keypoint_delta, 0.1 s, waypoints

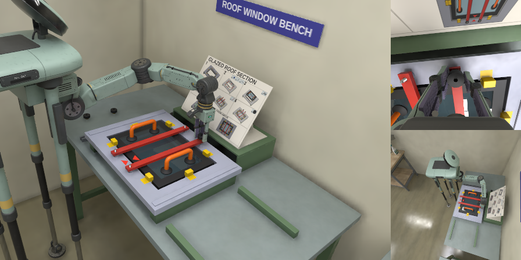R 99 822 1264, 1 100 0, 54 0 -84, 33. Base. Camera 953, 5 53 85, 100 -8 0

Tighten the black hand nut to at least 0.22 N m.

R499500500523500504475501499 B500500500
